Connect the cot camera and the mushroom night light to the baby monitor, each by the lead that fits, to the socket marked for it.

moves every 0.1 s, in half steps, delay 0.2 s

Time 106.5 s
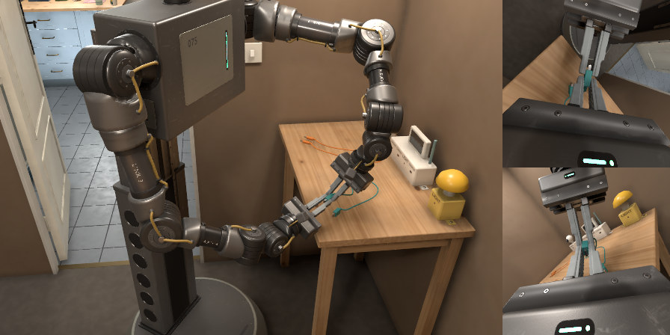C532 R554689503578482560561541432011e443669450 L556689505455588512439460568023e582588545

hold
R500500500504498504500 L500500502
R500500500515496511500 L500502504498500502500
R500500500532492524500 L500504504
R498500502553488538500 L500504504
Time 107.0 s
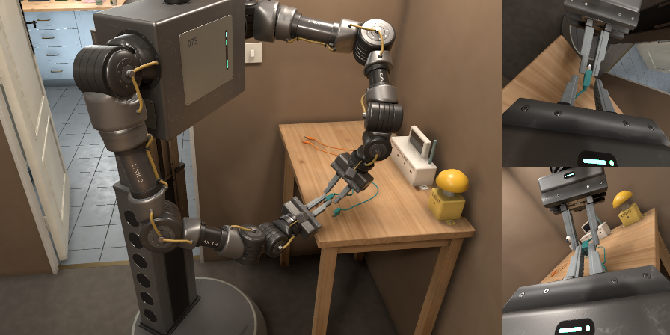C532 R554689503578482560561543433011e443669450 L556689505455589512439460568030e582588546

R500500500568486549500 L500502502500500502500
R500498500576484555500
R500500500578482559500
R500500500578482559500
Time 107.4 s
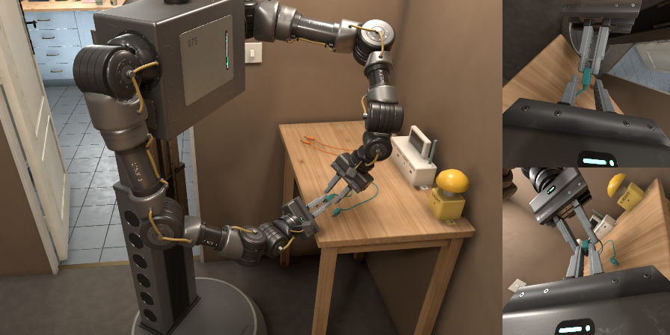C532 R554689503578482559547579462011e443669455 L556690506454588511439459568030e582588546

R500500500576482557500 L500500500
R500498500574482555500
R500500500563486546500
R500498500546490533500
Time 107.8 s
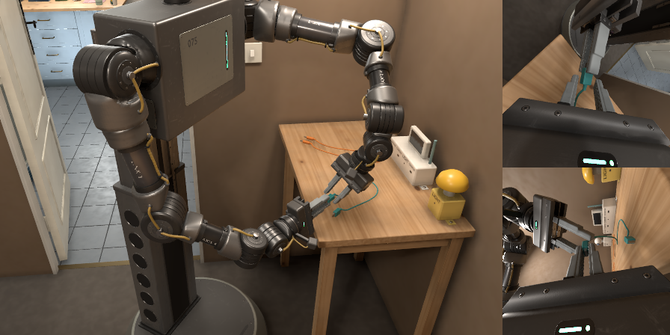C532 R553689503578482560511598515011e444669460 L556690506453588511439459568030e582588546

R498500500525494520500
R500500500511496509500
R500500500 L500500500500500500470
hold
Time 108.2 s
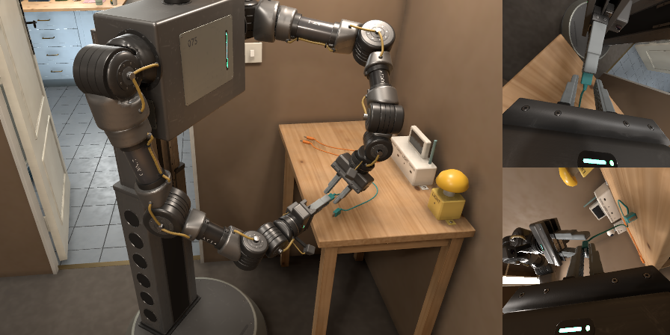C532 R553689503578482560488590542011e445669462 L556690506453588511439459568030e582588546

hold
hold
hold
hold
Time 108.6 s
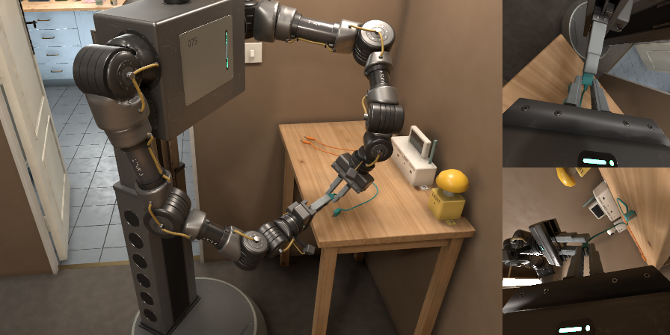C532 R553689503578482560488590543011e445669462 L556690506453588511439459568017e582589546

hold
hold
R500500500500502500519
hold
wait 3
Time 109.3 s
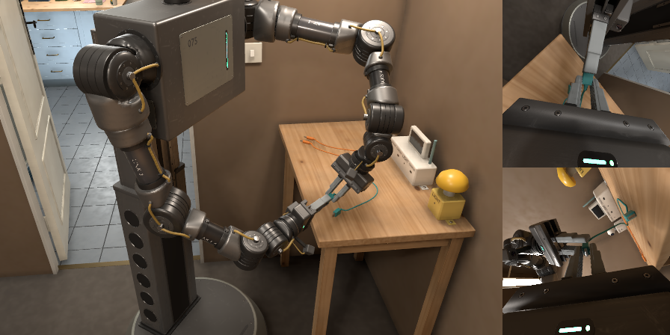C532 R553689503578482560488590543029e445669463 L556690506453588511439459568017e582589546

hold
R494500494
R483504487
R468508476494500496500 L502500506502494498500
R458508469485502489500 L511502515505486492500
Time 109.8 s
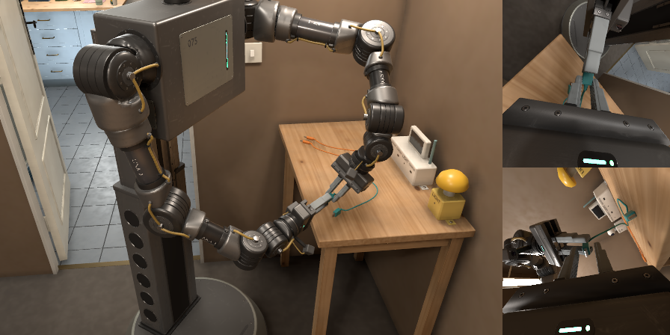C532 R553689502578482559488590543030e444669462 L556690506453588511439459568017e582589546

R460508471468506476500 L525506536513468483500
R475504484449512459500 L542510559520450473500
R490502495432516449500 L553512577524434464500
R498502500426516445500 L560514582523426460500
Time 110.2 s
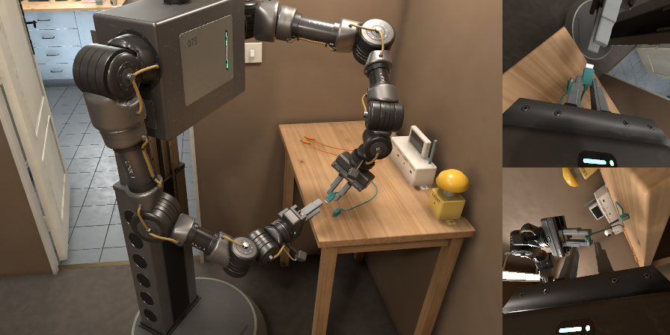C532 R545691496578482560500596528030e437670457 L559691511459591510427461555017e584588554

R502500500422516443500 L562514584519422461500
R500500500420518441500 L562512586515420461500
R500498500422518443500 L562512586511418459500
R500500502426516445500 L562512584507418459500e494498581
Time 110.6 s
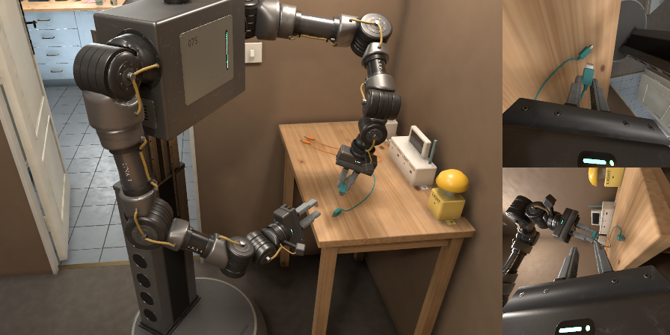C532 R545691496578483560539589476030e435670451 L572693528480598508402479504017e585588572

R500500500437514454500 L562512584501418462500
R500500500456510467500 L562510584495418462500
R500498500475506480500 L560510586491418463500
R500498500489502491500 L562510586487418463500
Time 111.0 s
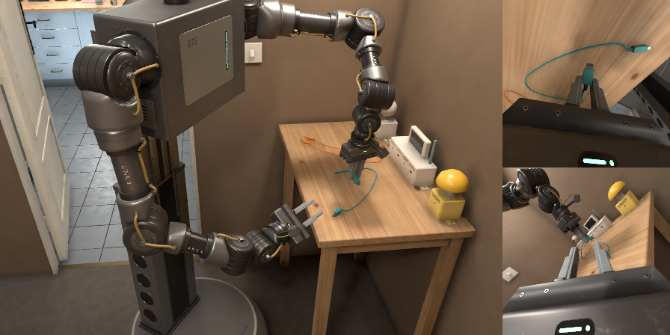C532 R545691496578483560559549436030e434670447 L584696545503600507414506449017e582589590

L562510586483422463500
L560512584480428465500
L558514582480438469500e463506575
R500500500 L556516580480448475500
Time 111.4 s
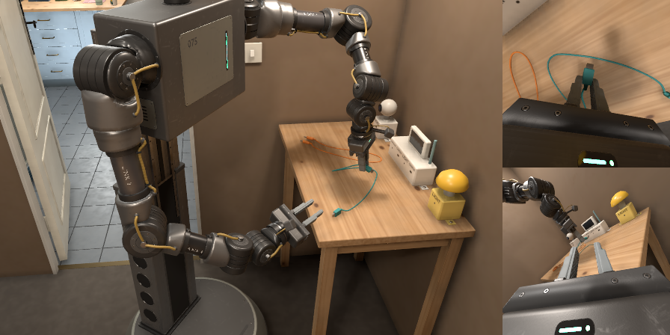C532 R545691497578483560561540432030e434670446 L596698562525597506458516411017e575591609

L553516575483456479500
L549518573483462481500
L542514561485470483500
L531510544489480489500
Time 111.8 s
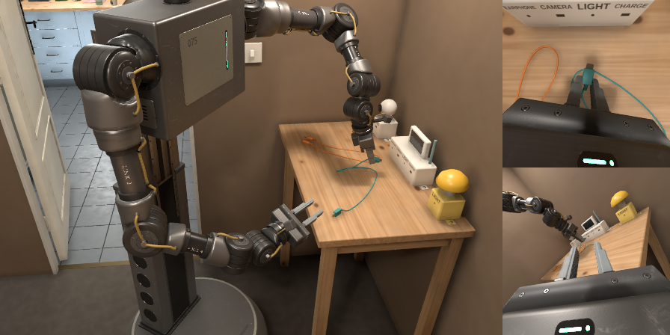C532 R545691497578483560561540432030e435670446 L608701579539592505496507400017e568593620

L518506523493488492500
L507502510
hold
hold
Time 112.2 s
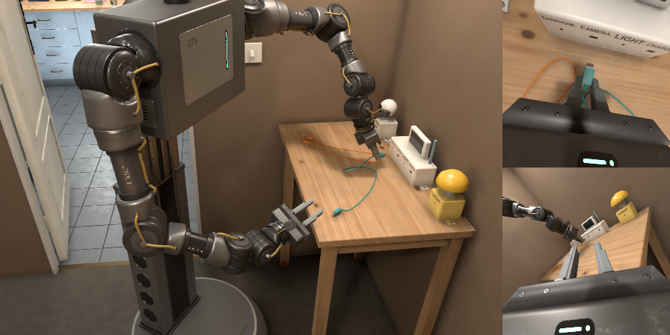C532 R545691497578483560561540432030e435670446 L613704587545589504509500400017e566594624

hold
hold
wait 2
L510502499
L522504500498500500500
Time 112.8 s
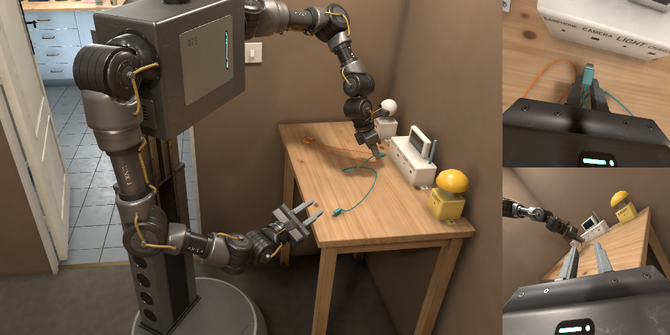C532 R545691497578483560561540432030e435670446 L613703587545589504509500400017e566594624

L536506502
L544508503
L542506503500502500500
L532502502
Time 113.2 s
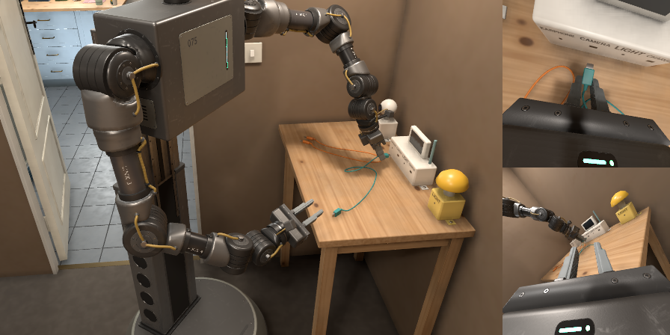C532 R545691497578483560561540432030e435670446 L620705587545589504509499400017e567595622

L524500502
L522498500
L516500501
L516500501
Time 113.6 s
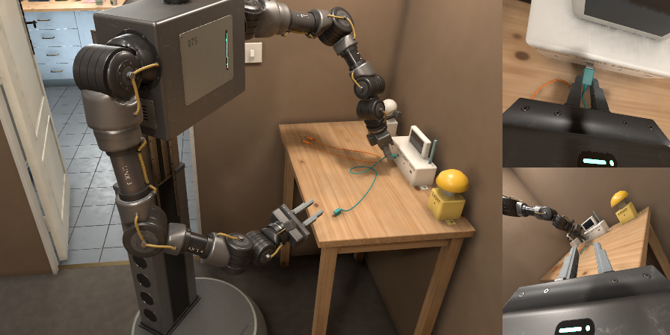C532 R545691497578483560561540432030e435670446 L625705588545589503508500400017e568595619

hold
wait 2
L512500499
L516500501
L520500501
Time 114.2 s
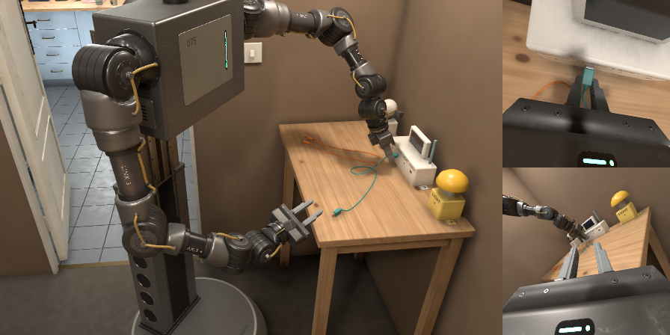C532 R545691497578483560561540432030e435670446 L626705588544590503508500400017e569596619

L522500500
L524500500
L518500501
hold
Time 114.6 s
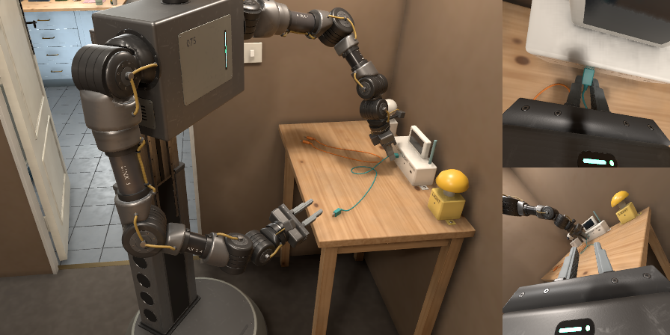C532 R545691497578483560561540432030e435670446 L627705588544590503508500400017e569596618

hold
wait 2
L514500499
L508500499
L504500498
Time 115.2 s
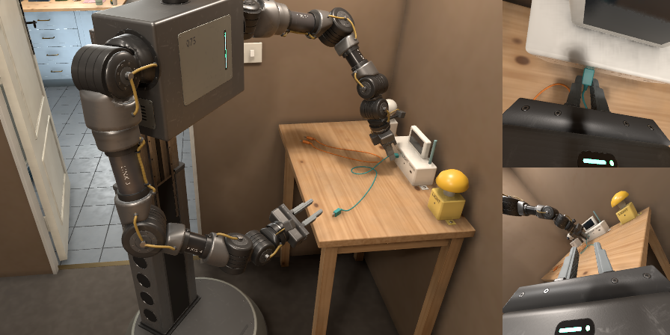C532 R544690497578483560561540432030e435670446 L627705588543590503508500400017e569596618

L500500498
L498500498500500498500
Le504494496
hold
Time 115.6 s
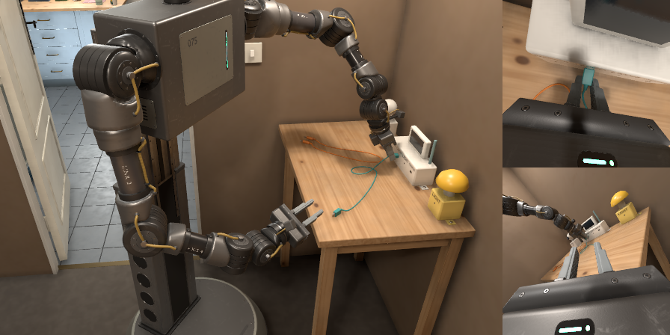C532 R545691497578483560561540432030e435670446 L627705588545589504509500400017e569596619

hold
hold
hold
L498500496500500500513
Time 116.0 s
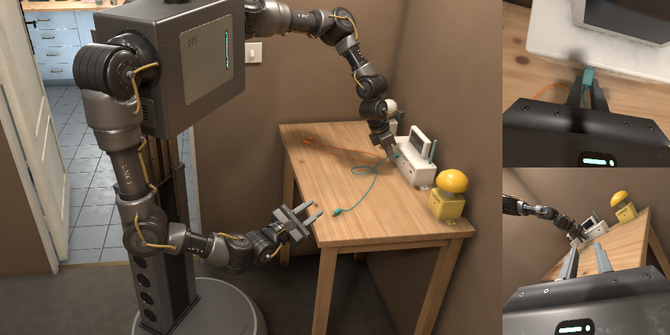C532 R545691497578483560561540432030e435670446 L627705588545589504509500400017e569595618

hold
hold
hold
L496494502
L488482501
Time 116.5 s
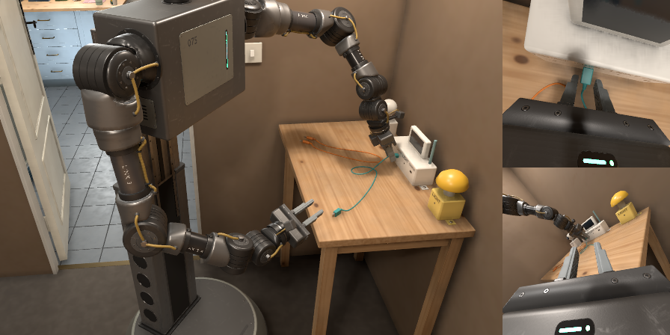C532 R545691496578483560561540432030e435670446 L626705588545589504509500400030e569595618

L474464496500504502500
L455448489502508502500
L444446476507522508500
L441462458513542515500
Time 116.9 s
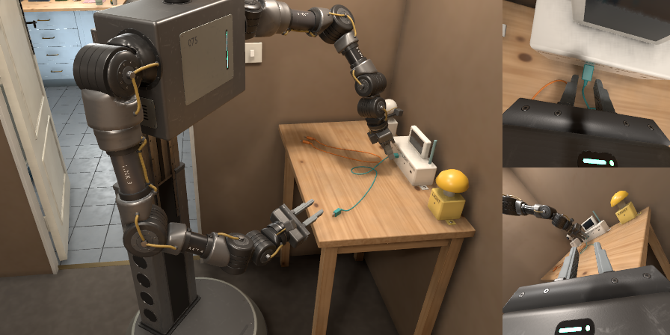C532 R545691497578483560561541432030e435670446 L623700587544590503507500400030e567591623

L442480440517564521500
L443494426518578525500
L443500422516584525500
L443500422512586525500e531492452
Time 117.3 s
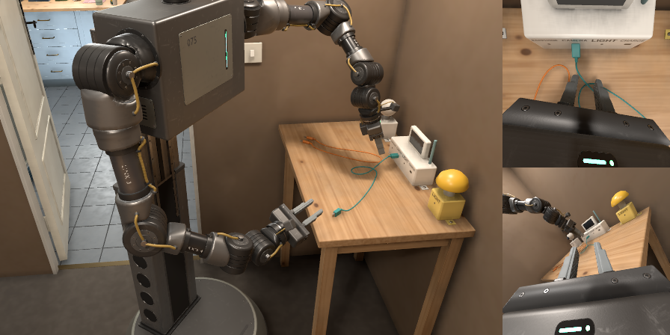C532 R545691497578483560561540432030e435670446 L611694578535594498474508404030e568587622

L441500422508590524500e531488452
L443498422503588520500
L443498424499588518500
L443496422493590517500
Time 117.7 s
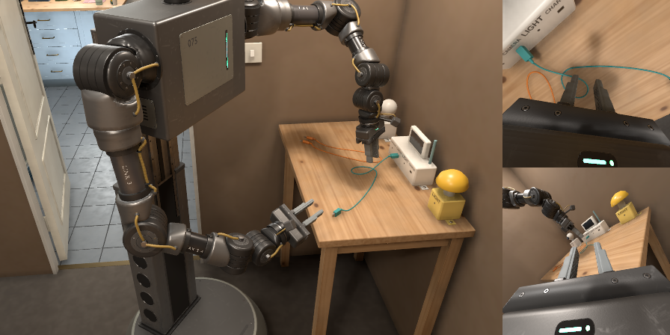C532 R545691497578483560561540432030e434670446 L599694562515598490422506438030e574585613

L443496424489590515500
L443498422485588513500
L442500420481586509500e520502446
L440504418477586510500e520504440
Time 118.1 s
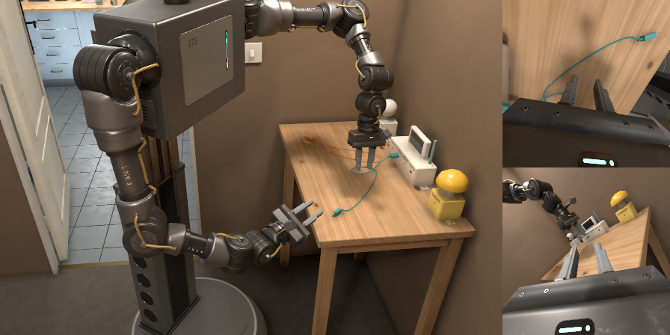C532 R545691497578483560561540432030e434670446 L588693546495598482400494496030e578586604

L438512414474582508500
L436522412472574506500
L443524424474560504500
L458520443480542501500
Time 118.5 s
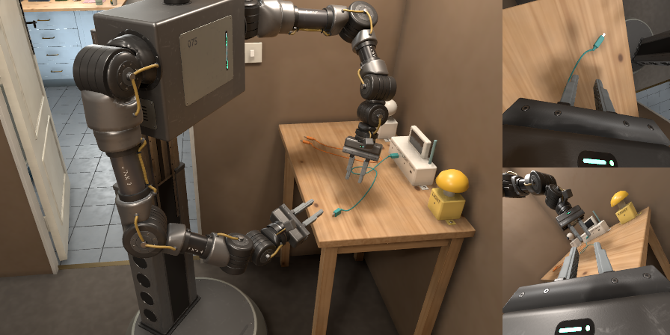C532 R545691497578483560561540432030e434670446 L576695529476594474415493553030e582589590

L478512467488524501500
L489504487
hold
hold
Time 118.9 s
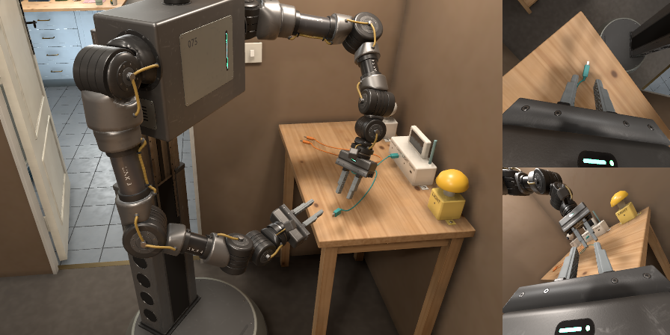C532 R545691496578483560561541432030e434670446 L568698519468590471433500574030e583592584

hold
hold
L500510498
L498522498
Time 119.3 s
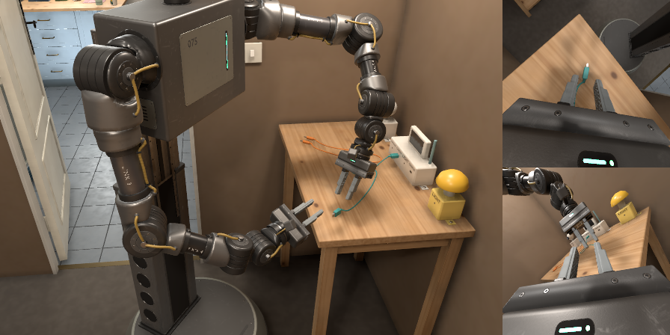C532 R545691497578483560561540432030e434670446 L568698519468590471433500574030e583592584

L494540496
L492554495500498498500
L491554493
L494542494
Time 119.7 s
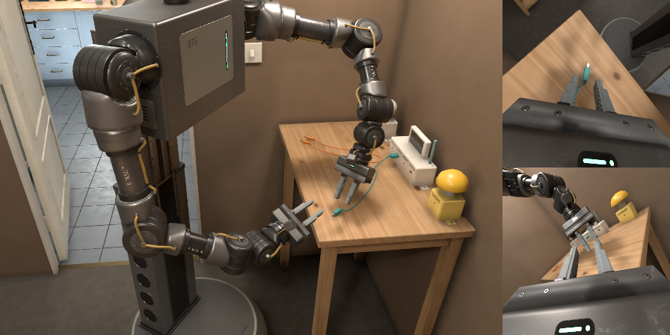C532 R545691497578483560561540432030e434670446 L567706518468590471432500574030e582597581

L496526496
L498514500
hold
hold
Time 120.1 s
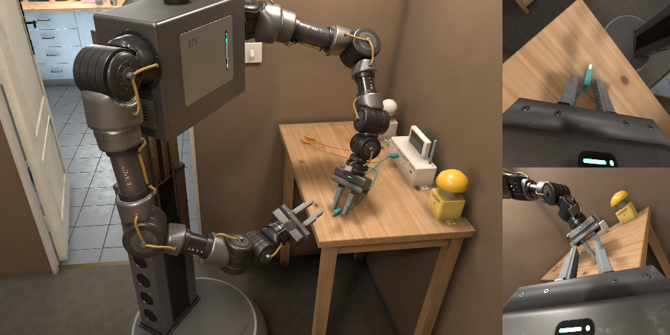C532 R545691496578483560561540432030e434670446 L566712517469590470432500573030e581602579

L500498500500500500470
hold
hold
L500500500
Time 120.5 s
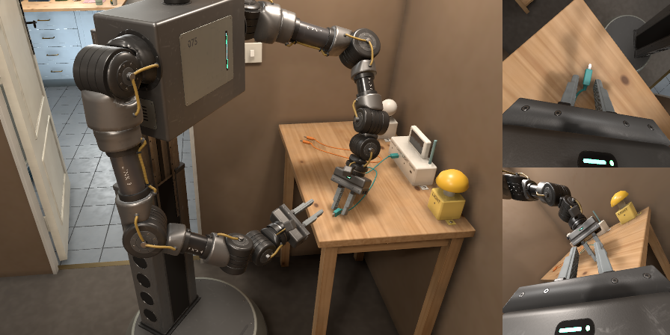C532 R545691497578483560561540432030e434670446 L566712517469590470432500573014e581602579

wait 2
L500490500
L500476498502500500500
L498456494506500502500
L489444489510502503500
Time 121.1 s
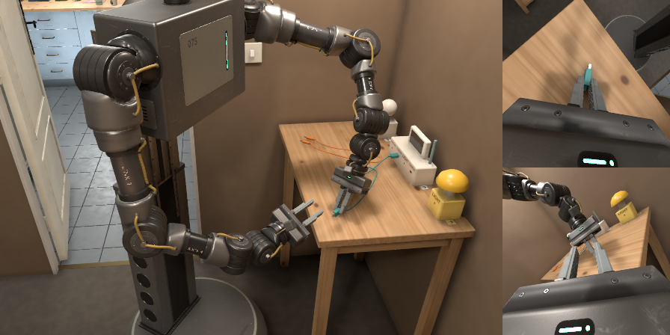C532 R545691497578483560561540432030e434670446 L566711517469590470432500573011e582601580

L478438475523504508500
L467438464537506513500e513450393
L463440454547506515500
L463444454549506515500
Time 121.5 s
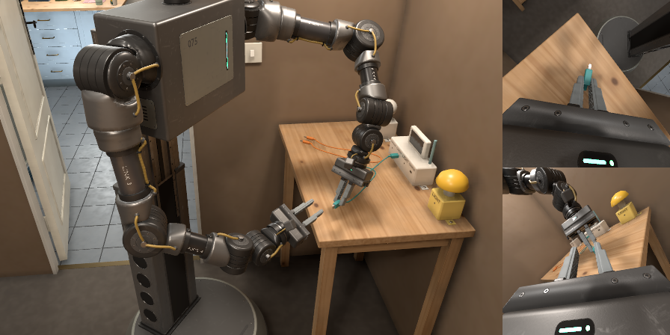C532 R545691497578483560561540432030e434670446 L564700514465592481433490574011e584592570

L469460464539504511500
L480472477524502506500
L489486493512500503500
hold
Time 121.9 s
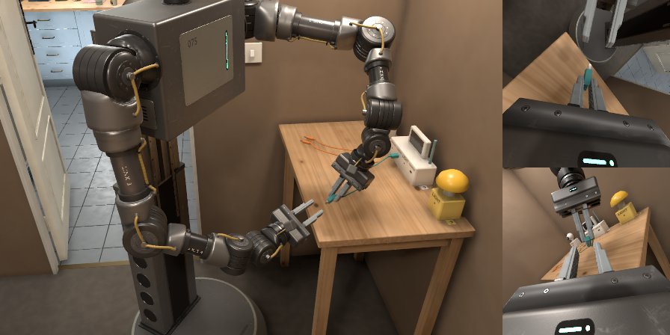C532 R545691496578483560561541432030e435670446 L557690506456589509438463569011e583586546

hold
hold
hold
hold
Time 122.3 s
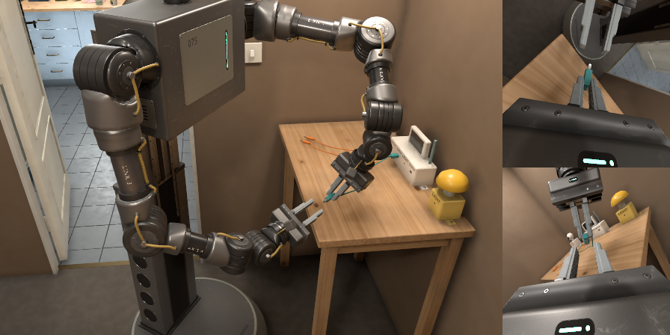C532 R545691497578483560561540432030e435670446 L556689505455589512438460568011e582586545

hold
R506498506
R515496511
R525494518502500498500
